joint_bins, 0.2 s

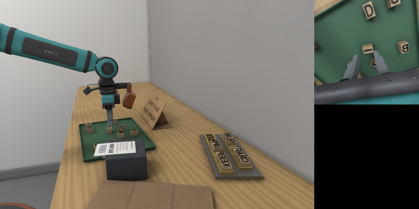R joints 6 -5 114 0 71 11, 592 -55 875, 0 -1 -100, 28 96 -1, 35. Base. Camera 376 -931 1191, 43 86 -27, 89 -45 -2

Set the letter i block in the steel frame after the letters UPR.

127 127 130 128 126 133 81 128 128 128
